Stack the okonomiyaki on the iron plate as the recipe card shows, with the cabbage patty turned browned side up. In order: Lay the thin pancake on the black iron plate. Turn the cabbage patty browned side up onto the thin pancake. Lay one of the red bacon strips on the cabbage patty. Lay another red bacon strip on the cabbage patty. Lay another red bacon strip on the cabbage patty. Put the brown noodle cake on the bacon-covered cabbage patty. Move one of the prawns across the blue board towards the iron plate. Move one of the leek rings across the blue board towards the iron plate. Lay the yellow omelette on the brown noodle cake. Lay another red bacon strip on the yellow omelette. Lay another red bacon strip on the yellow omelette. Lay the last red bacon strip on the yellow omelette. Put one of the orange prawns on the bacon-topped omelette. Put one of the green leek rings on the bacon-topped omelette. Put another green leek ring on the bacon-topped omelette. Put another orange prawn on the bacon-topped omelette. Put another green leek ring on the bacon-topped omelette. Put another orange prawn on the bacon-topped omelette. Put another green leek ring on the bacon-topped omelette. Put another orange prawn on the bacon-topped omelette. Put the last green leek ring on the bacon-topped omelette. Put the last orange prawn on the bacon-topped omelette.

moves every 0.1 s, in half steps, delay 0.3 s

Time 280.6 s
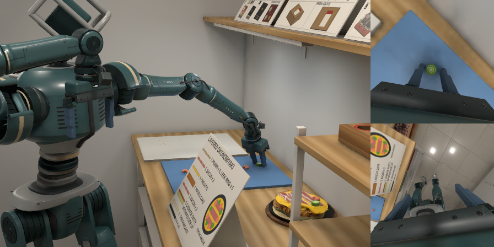C515 R443585537500600501439501421110e382542493 L579677737527593524566500425041e503587703

hold
L500500500500500500496
hold
L500500500500500500496
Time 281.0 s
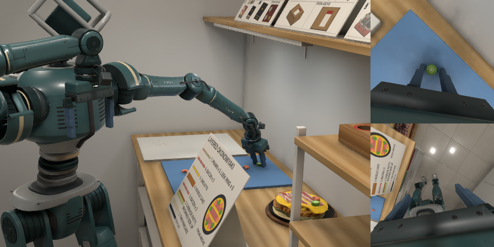C515 R443585537500600501439501421110e382542493 L579677737527593524566500425037e503587703

hold
L500500500500500500496
hold
L500500500499500502496
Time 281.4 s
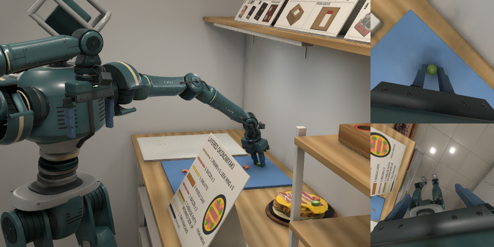C515 R443585537500600501439501421110e382542493 L579677737527593524566500425029e503587703

hold
L500500500500500500496
L500500500501500498505
hold
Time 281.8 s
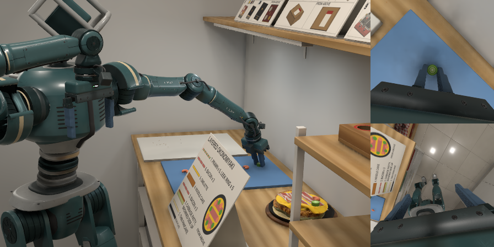C515 R443585537500600501439501421110e382542493 L579677737526594524566500425024e504587702

hold
hold
hold
hold
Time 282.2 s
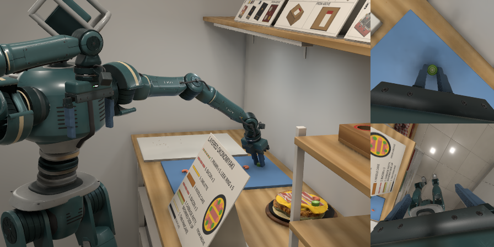C515 R443585537500600501439501421110e382542493 L579677737527593524566500425024e503587703

hold
L500474500
L501446496
L501432482499500502500
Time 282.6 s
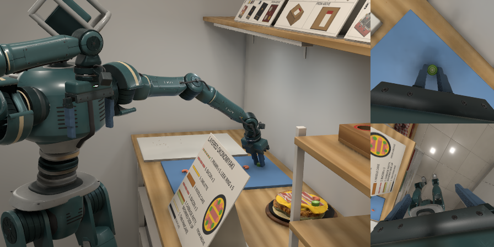C515 R443585537500600501439501421110e382542493 L579677737527593524566500425024e503587703

L505434462
L510456428500500500500
L515482396
L517494382
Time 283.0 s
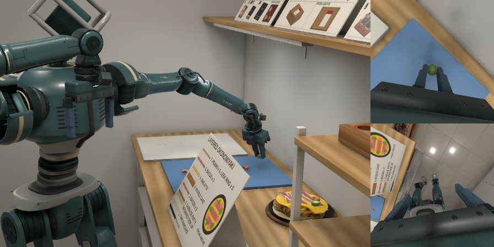C515 R443585537500600501439501421110e382542493 L579664733526593524566500425024e497581709

L517498380
L517498380
L517498380
L518498378e542496456
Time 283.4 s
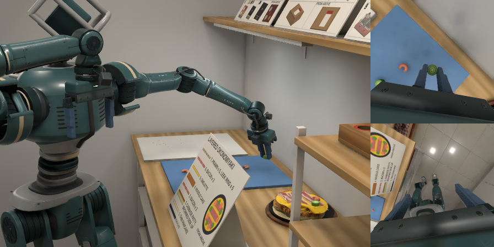C515 R443585537500600501439501421110e382542493 L583661708527593524566500425024e500581707

L516498380
L517494380
L515498382
L515498382
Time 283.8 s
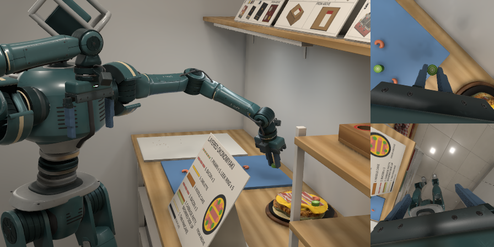C515 R443585537500600501439501421110e382542493 L587660682527593524566500425024e509581697

L515498382
L517496382
L515500388
L511516416
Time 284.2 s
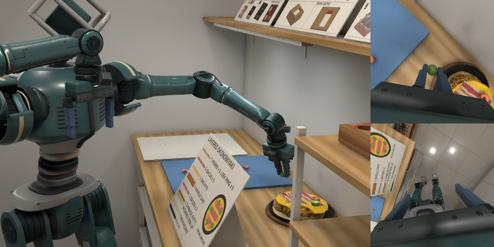C515 R443585537500600501439501421110e382542493 L590659655526593524566501425024e518582681

L507530446
L505532474
L502526492500500500511
L500514500
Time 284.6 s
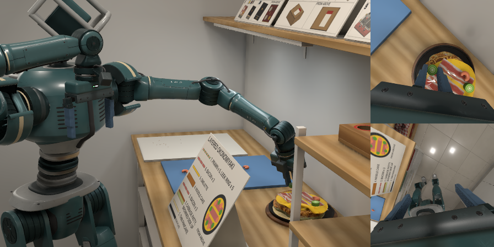C515 R443585537500600501439501421110e382542493 L593662636526593524566501425024e522585665

hold
hold
hold
hold
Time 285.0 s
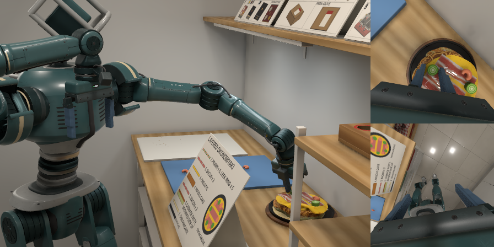C515 R443585537500600501439501421110e382542493 L593666635526593524566501425035e522587663

hold
hold
hold
L498478508498498499500
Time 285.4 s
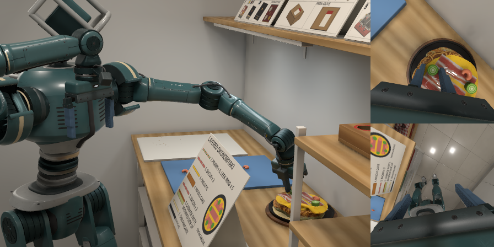C515 R443585537500600501439501421110e382542493 L593666635526593524566501425035e522587663

L494458521498494499500
L482468555496480501500
L472492590491468502500
L467504609491462502500
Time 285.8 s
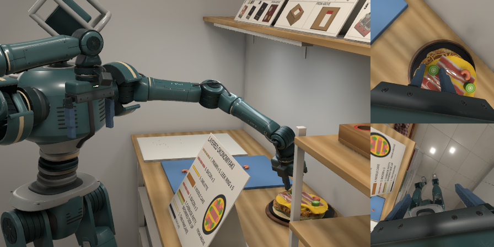C515 R443585537500600501439501421110e382542493 L593661637526594524568500427035e522585667

L466506613491460502500
L463508614493460504500
L463508614495460505503
L464508612495460503500
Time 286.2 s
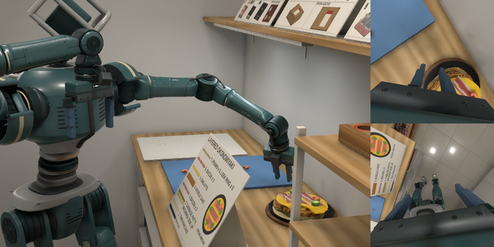C515 R443585537500600501439501421110e382542493 L586661659519595524585496448035e516583685

L466506613496460501500
L463506614496460501500
L463506614497460503500
L465506615499460504500
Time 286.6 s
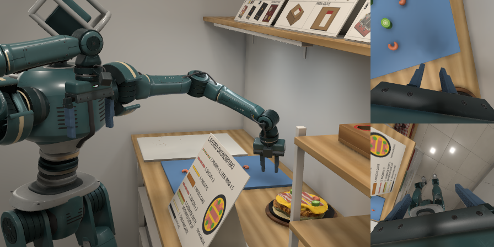C515 R443585537500600501439501421110e382542493 L578662685509597524597496476038e508582698

L466506611499460502500
L466506607501462502500
L468504599501466502500
L476504576501474502500
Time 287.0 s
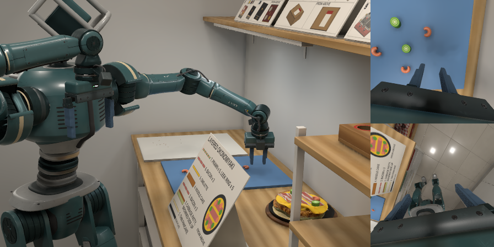C515 R443585537500600501439501421110e382542493 L570664710500597523600498507038e501582706

L483502551502482501500
L493502525502490501500
L497500510
L501500498500500500500
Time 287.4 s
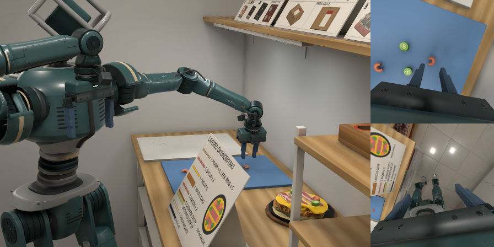C515 R443585537500600501439501421110e382542493 L564665727494597523596500528038e499582708

hold
hold
L500500500
hold
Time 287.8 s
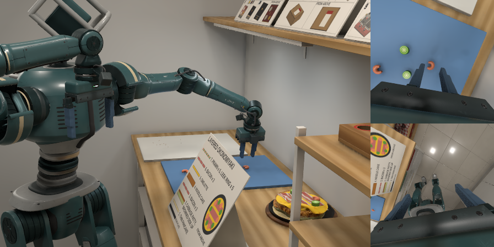C515 R443585537500600501439501421110e382542493 L564665728493597523596500530038e499582708

hold
hold
hold
hold
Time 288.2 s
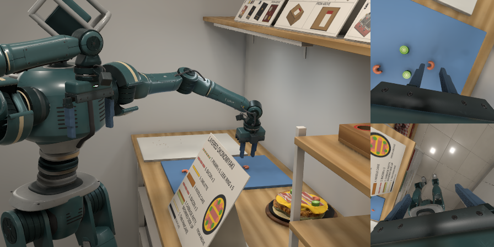C515 R443585537500600501439501421110e382542493 L564665728493597523596499529038e499582708

hold
hold
hold
hold
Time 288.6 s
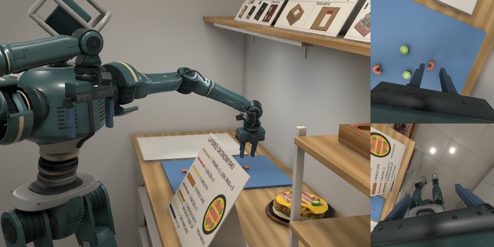C515 R443585537500600501439501421110e382542493 L564665728493597523596499529038e499582708

hold
hold
hold
hold
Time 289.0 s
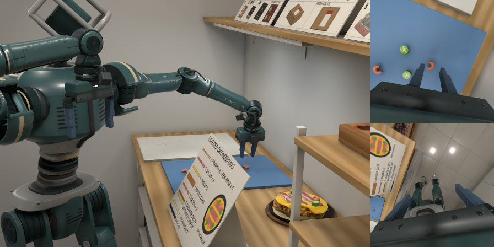C515 R443585537500600501439501421110e382542493 L564665728493597523596499529038e499582708

hold
hold
hold
hold
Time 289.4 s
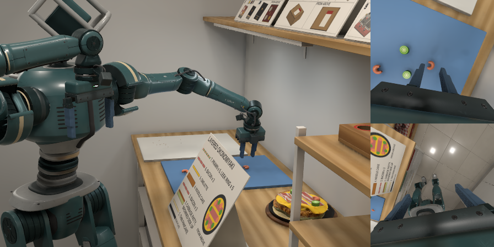C515 R443585537500600501439501421110e382542493 L564665728493597523596499529038e499582708

hold
hold
hold
hold
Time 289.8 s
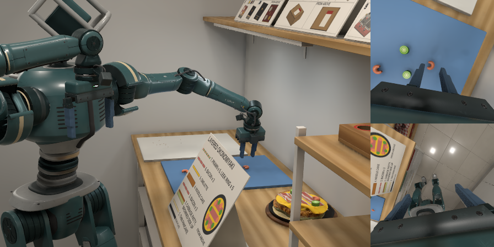C515 R443585537500600501439501421110e382542493 L564665728493597523596499529038e499582708

hold
hold
L500522500
L499542502
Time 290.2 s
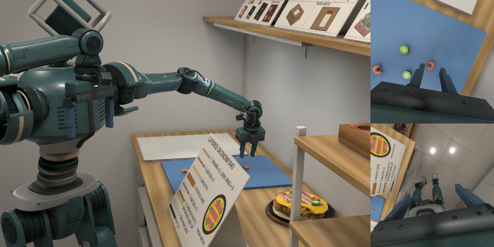C515 R443585537500600501439501421110e382542493 L564665728493597523596499529038e499582708

L499548502
L499544502
L500532500
L500522500
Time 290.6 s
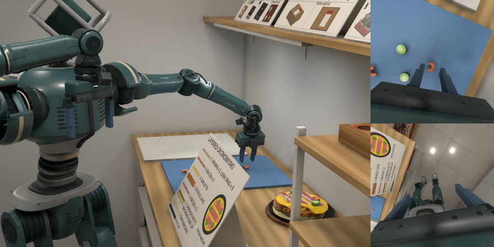C515 R443585537500600501439501421110e382542493 L564672728493597523596500529038e502584705

hold
hold
hold
L500500500500500500496
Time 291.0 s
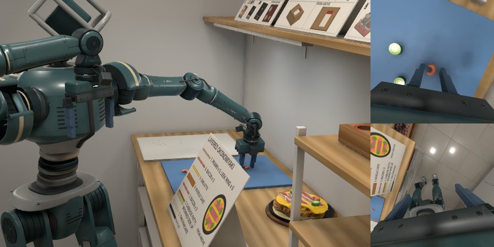C515 R443585537500600501439501421110e382542493 L564677728493597524596500529038e504587703

hold
L500500500500500500496
hold
L500500500500500500496
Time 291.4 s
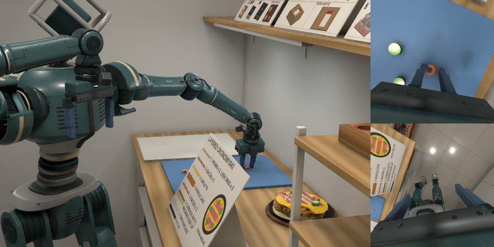C515 R443585537500600501439501421110e382542493 L564677728493597523596500529034e504587703

hold
L500500500500500500496
hold
L500500500500500500496
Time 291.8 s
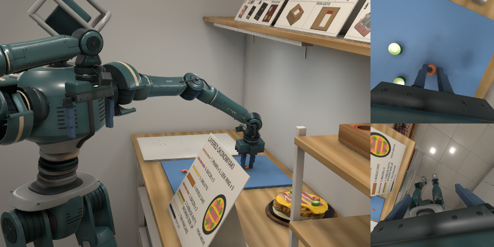C515 R443585537500600501439501421110e382542493 L564677728493597523596500529026e504587703

hold
L500500500500500500496
hold
L500500500500500500505
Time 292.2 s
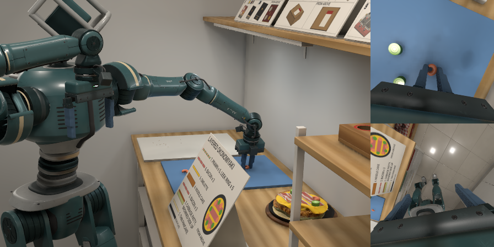C515 R443585537500600501439501421110e382542493 L564677728493597523596500529022e504587703

hold
hold
hold
hold
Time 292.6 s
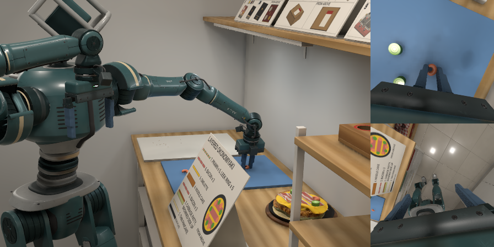C515 R443585537500600501439501421110e382542493 L564677728493597523596500529022e504587703

hold
L500472500
L501444498
L505432483498506499500
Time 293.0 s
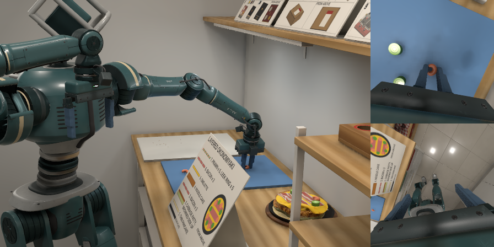C515 R443585537500600501439501421110e382542493 L564677728493597523596500529022e504587703

L512434458498516501500
L522458423496528501500
L531484392494538500500
L534496379496542499500
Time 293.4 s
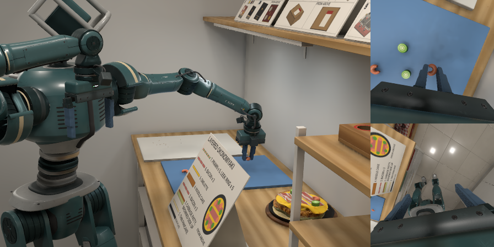C515 R443585537500600501439501421110e382542493 L565664724495597523597500524022e499581708

L535498377496542499500
L534498379496544499500
L534498379496544499500
L534500379497544497500e538502455
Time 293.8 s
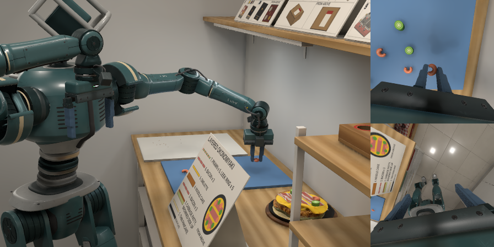C515 R443585537500600501439501421110e382542493 L572661699502598520600499494022e503582704

L534498379497544497500
L536496379499542496500
L534498381501542496500
L534498379501544496500
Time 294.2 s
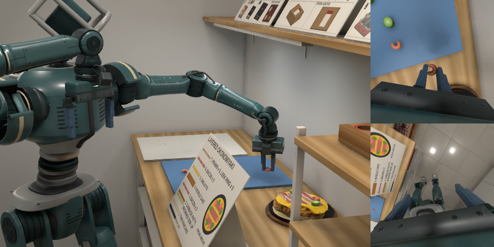C515 R443585537500600501439501421110e382542493 L580660672510598516592497460022e511583694

L534496379501544496500
L534498381504542495500
L534498381504542493500
L534496381504542493500
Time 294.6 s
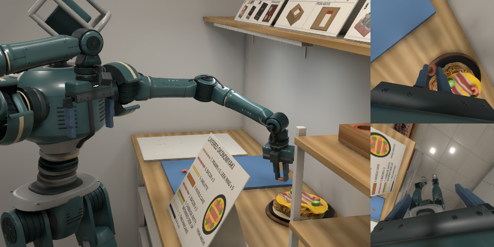C515 R443585537500600501439501421110e382542493 L588660645517598513574496432022e519585678

L532498387505540495500
L525514412505532495500
L517530440503522497500
L508534471501510498500
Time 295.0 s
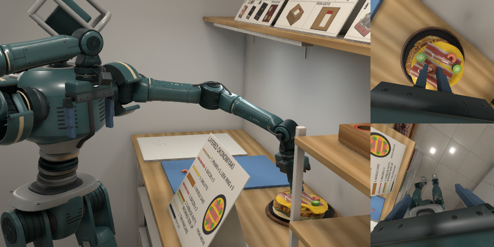C515 R443585537500600501439501421110e382542493 L595659619525596510548496413022e523588657

L502528492501502498511
L501516502
hold
hold
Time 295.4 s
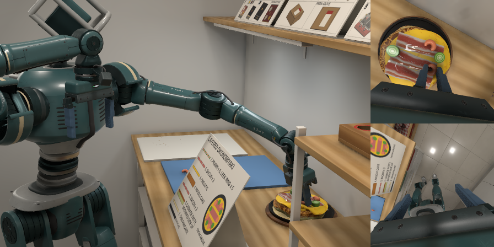C515 R443585537500600501439501421110e382542493 L598665611528596509539497408022e522592646

hold
hold
hold
hold
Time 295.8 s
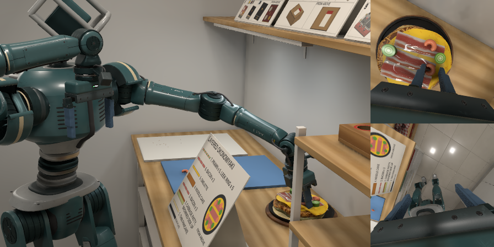C515 R443585537500600501439501421110e382542493 L598666611528596509539497408032e522593646

hold
hold
L496478507498498499500
L490458520494490500500
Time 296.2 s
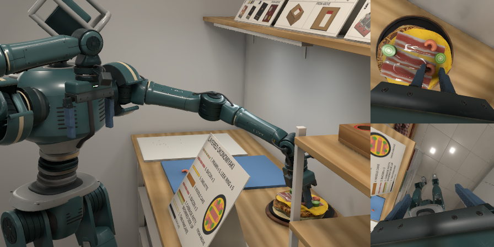C515 R443585537500600501439501421110e382542493 L598666611528596509539497408033e522593646

L476468554485476500500
L461490587477462500503
L453502605473454501500e472482642
L451506607470450502500e461482630
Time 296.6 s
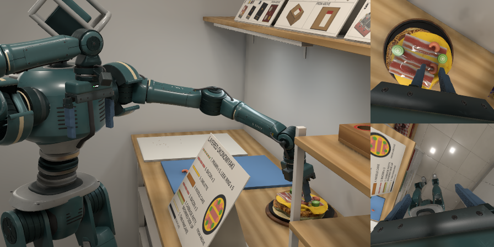C515 R443585537500600501439501421110e382542493 L595660617527596506547492412033e523588658

L451506607472450503500
L450506609472450504500
L450506609471450506500
L450506609473452509503
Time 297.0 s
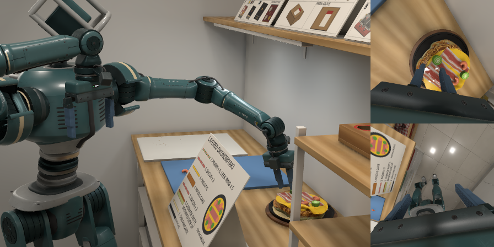C515 R443585537500600501439501421110e382542493 L584661640527596496575476439036e514585688

L450504609474452509500
L451504607474452509500
L451506607474452511500
L450506609473452513500
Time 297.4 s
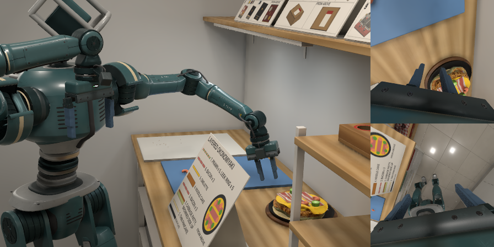C515 R443585537500600501439501421110e382542493 L573662664525596485593472477039e499581708

L450504609473454513500e438486543
L451504607475454516503e440494535
L455504601475456516500
L457504594477460516500
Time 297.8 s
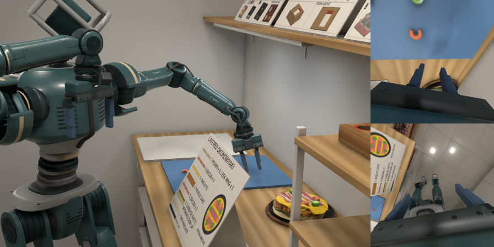C515 R443585537500600501439501421110e382542493 L562663688524594474596480517039e485577719

L467504574482468513500
L478502550489478509500
L488500526495488505500
L496500507
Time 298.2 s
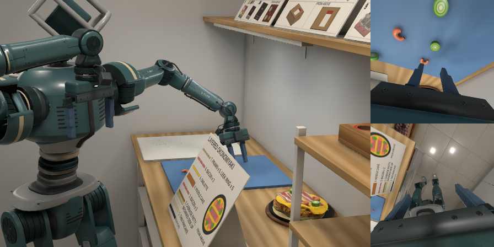C515 R443585537500600501439501421110e382542493 L553664708523591465588496548042e476577723

hold
hold
hold
hold
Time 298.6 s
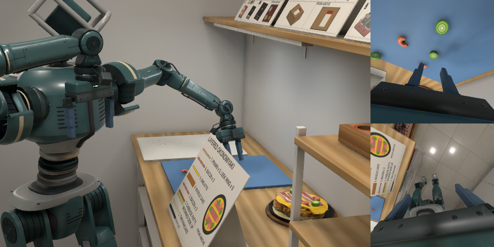C515 R443585537500600501439501421110e382542493 L551664711523590464585500553042e474577723

hold
hold
hold
hold
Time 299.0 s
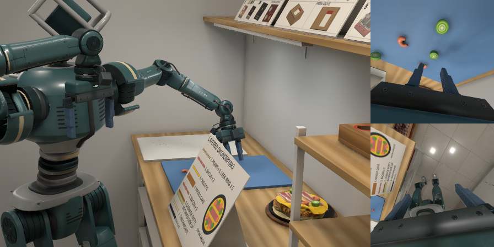C515 R443585537500600501439501421110e382542493 L551664711523590464585499552042e474577723

hold
hold
hold
hold
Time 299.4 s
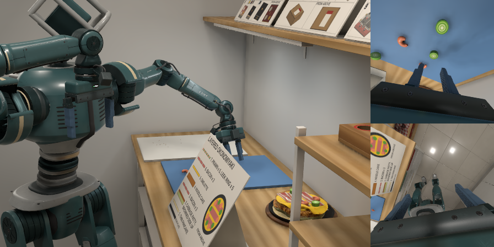C515 R443585537500600501439501421110e382542493 L551664711523591464585499552042e475577723

hold
hold
hold
hold
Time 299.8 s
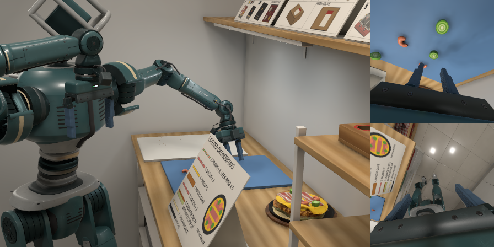C515 R443585537500600501439501421110e382542493 L551664711523591464585499552042e475577723

hold
hold
hold
hold
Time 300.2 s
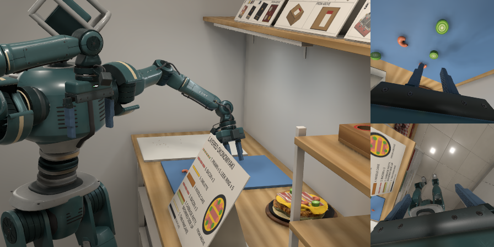C515 R443585537500600501439501421110e382542493 L551664711523591464585499552042e475577723

hold
hold
hold
hold
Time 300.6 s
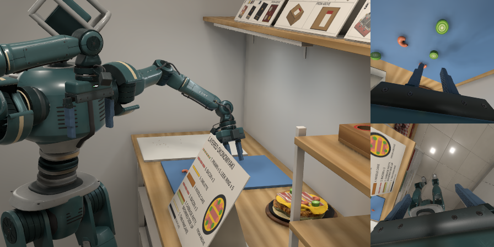C515 R443585537500600501439501421110e382542493 L551664711523591464585499552042e475577723

hold
hold
hold
hold
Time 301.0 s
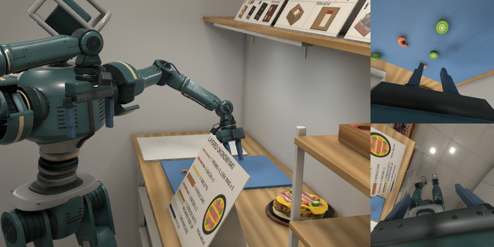C515 R443585537500600501439501421110e382542493 L551664711523591464585499552042e475577723

L500522500
L501542498
L502548499
L502544501
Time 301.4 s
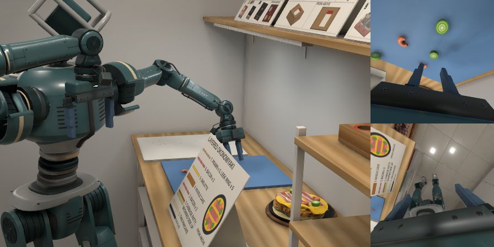C515 R443585537500600501439501421110e382542493 L551666711523591464585499552042e475577723

L500532500
L500520500
L500510500
L500504500
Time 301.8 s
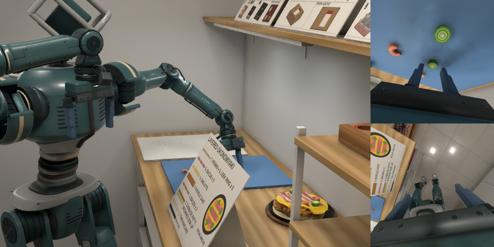C515 R443585537500600501439501421110e382542493 L552676711523590464585500552042e480580721

hold
L500500500500500500496
hold
L500500500500500500496
